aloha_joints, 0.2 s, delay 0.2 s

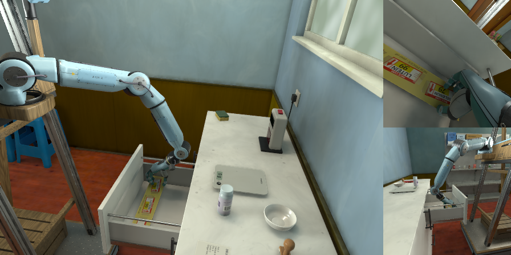R joints -36 96 -19 61 -138 -67 0, 636 183 58, -2 0 -100, -100 1 2, 52, tips 16 15 124, 21 73 125, 4 93 126, -12 79 122, -28 90 109. Torso joints 784. Camera 913 -879 925, -10 89 -44, 99 14 6
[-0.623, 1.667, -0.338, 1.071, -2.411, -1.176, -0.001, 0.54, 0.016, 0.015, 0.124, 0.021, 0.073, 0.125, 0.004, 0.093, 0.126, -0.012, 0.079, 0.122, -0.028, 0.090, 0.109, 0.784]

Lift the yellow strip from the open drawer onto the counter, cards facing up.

[-0.612, 1.746, -0.342, 0.972, -2.405, -1.188, 0.021, 0.39, 0.016, 0.028, 0.123, 0.021, 0.072, 0.125, 0.004, 0.082, 0.125, -0.012, 0.077, 0.122, -0.028, 0.090, 0.109, 0.784]
